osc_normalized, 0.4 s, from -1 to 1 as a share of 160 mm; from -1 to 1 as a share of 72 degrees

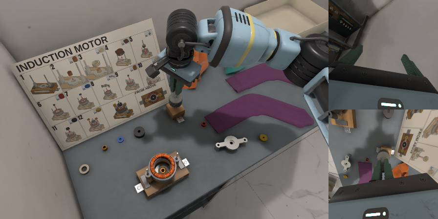R 426 -581 983, 1 0 -100, 86 -51 1, 8. L 172 196 652, 63 -16 -76, 18 98 -6, 110. Base. Camera 400 -170 1507, 8 -54 -84, -99 -15 0

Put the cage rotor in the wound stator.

[0.014, 0.533, 0.199, 0.000, 0.000, 0.000, 0.99, 0.000, 0.000, 0.000, 0.000, 0.000, 0.000, -1.00, 0.000, 0.000, 0.000]
